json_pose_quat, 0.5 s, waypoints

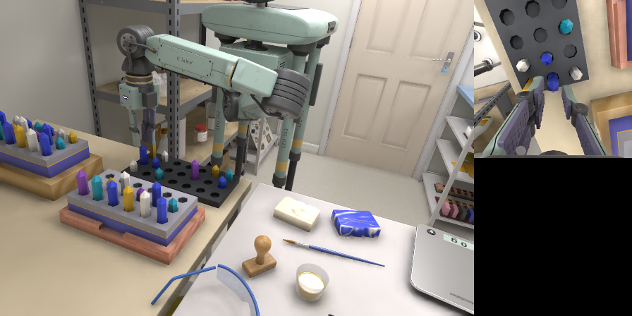R 573 -131 992, 0 0 -100, 98 -21 0, 25. Base. Camera 1185 398 1370, -82 -34 -47, -42 90 9
{"arm": {"position": [0.573, -0.131, 0.992], "rotation": [0.001, -0.779, -0.627, -0.001], "gripper": 0.025}, "base": [0.000, 0.000, 0.000]}

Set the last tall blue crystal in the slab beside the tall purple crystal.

{"arm": {"position": [0.573, -0.131, 0.962], "rotation": [0.001, -0.778, -0.628, -0.001], "gripper": 0.013}}
